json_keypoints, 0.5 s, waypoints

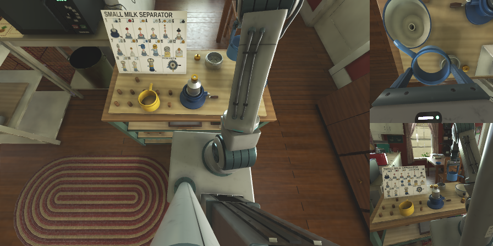R 603 -94 221, 0 0 -100, -8 100 0, 99. Base. Head 3 69. Camera -20 153 677, 36 2 -93, 5 -100 0
{"arm": {"points": [603.2, -93.7, 341.5, 607.7, -153.7, 221.7, 598.2, -34.8, 221.2]}, "base": [0.0, 0.0, 0.000], "head": [0.053, 1.201]}

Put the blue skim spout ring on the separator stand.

{"arm": {"points": [529.9, -17.7, 391.5, 489.0, -57.0, 272.0, 568.6, 20.8, 271.0]}}
